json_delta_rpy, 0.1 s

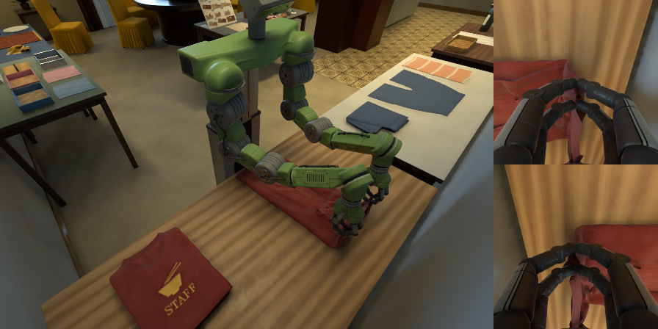R 587 -109 913, 16 0 -99, -99 0 -16, 0, tips 19 -8 144, 18 7 143, -18 7 144, -18 -8 144. L 587 94 913, 15 0 -99, 99 0 15, 0, tips 18 8 145, 18 -6 145, -18 -7 144, -18 8 145. Base. Camera 661 -653 1694, -51 48 -71, 70 72 -2

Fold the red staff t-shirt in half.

{"right": {"position": {"x": -2.7, "y": -0.5, "z": 2.9}}, "left": {"position": {"x": -2.0, "y": 0.1, "z": 1.9}}}
